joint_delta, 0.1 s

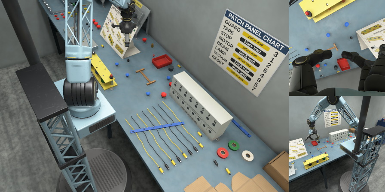R joints -60 36 -27 102 21 48 -38, 574 420 279, 0 0 -100, 50 87 0, 26, tips 0 -25 158, 30 124 157, 0 23 160, -30 124 157. Torso joints 673. Base. Camera -128 -698 1228, 41 51 -76, 82 -57 6

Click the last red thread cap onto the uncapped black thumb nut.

R503504501496502502498501t500500500m500500500r500500500 B510500500
